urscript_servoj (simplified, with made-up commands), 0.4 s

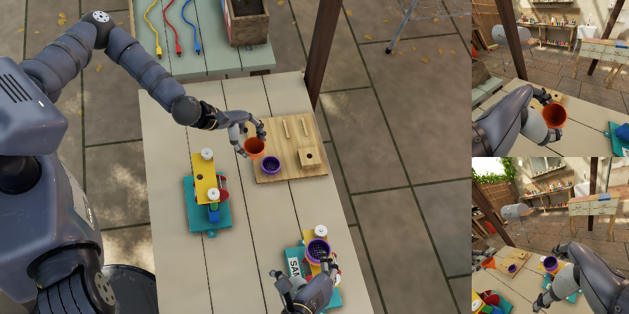R joints 16 80 -28 116 -84 27 -140, 500 -262 303, 7 76 -64, 100 -9 0, 96, tips 15 -12 123, 21 106 124, 4 106 125, -13 107 122, -28 104 102. L joints 68 48 -91 115 20 -58 127, 566 106 216, 26 -54 -80, -90 -44 0, 50, tips 15 -14 124, 24 -80 125, 6 -79 125, -10 -42 56, -22 -42 51. Torso joints 791. Base. Camera 189 -553 1403, 23 46 -86, 91 -41 2
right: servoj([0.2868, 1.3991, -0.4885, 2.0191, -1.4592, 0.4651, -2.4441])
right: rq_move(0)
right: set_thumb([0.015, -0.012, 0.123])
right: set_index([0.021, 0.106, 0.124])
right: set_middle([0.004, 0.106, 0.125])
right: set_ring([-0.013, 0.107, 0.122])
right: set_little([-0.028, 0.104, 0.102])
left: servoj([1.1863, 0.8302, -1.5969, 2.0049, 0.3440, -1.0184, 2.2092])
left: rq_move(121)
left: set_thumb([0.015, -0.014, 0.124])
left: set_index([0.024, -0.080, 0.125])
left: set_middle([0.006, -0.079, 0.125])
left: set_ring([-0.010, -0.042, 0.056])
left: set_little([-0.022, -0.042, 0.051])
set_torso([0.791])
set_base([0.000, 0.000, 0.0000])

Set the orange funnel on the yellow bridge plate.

right: servoj([0.2874, 1.4002, -0.4886, 2.0199, -1.4612, 0.4651, -2.4418])
left: servoj([1.1936, 1.0185, -1.6407, 2.2996, 0.3415, -0.9607, 2.1261])
left: rq_move(160)
left: set_thumb([0.016, -0.031, 0.121])
left: set_index([0.023, -0.070, 0.124])
left: set_middle([0.006, -0.071, 0.123])
left: set_ring([-0.011, -0.043, 0.056])
left: set_little([-0.021, -0.041, 0.051])
set_base([0.000, 0.000, -0.0001])
